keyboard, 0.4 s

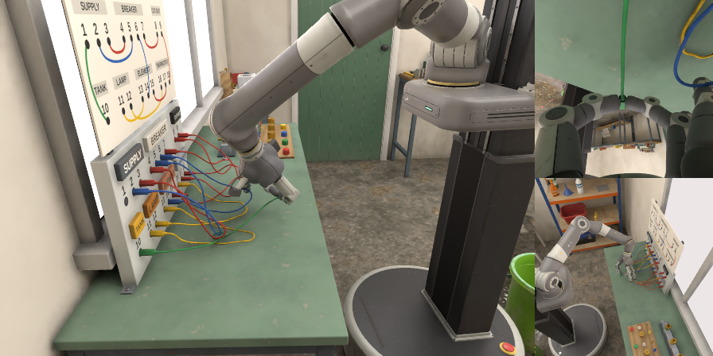R 17 419 811, 35 85 40, -67 -8 74, 5, tips 0 -17 159, 30 107 171, 0 12 162, -30 105 172. Camera 479, -2 41 91, 100 4 0

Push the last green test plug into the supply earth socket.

> d23 r49 s25 i1 e10 l3 x5 thumb 0 3 -3 index 0 -2 1 middle 0 -5 -5 ring 0 -1 0
